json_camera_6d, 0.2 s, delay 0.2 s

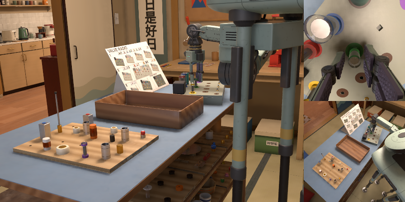R 225 -115 1776, 4 97 25, 86 -17 49, 32. Base. Camera 439, -4 -97 -25
{"arm": {"position": [0.225, -0.115, 1.776], "rotation": [-0.515, -0.198, 0.834, 0.856, -0.167, 0.489], "gripper": 0.032}, "base": [0.000, 0.000, 0.000]}

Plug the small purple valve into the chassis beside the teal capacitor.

{"arm": {"position": [0.212, -0.157, 1.745], "rotation": [-0.515, -0.198, 0.834, 0.856, -0.166, 0.489], "gripper": 0.032}, "base": [0.000, 0.000, 0.000]}
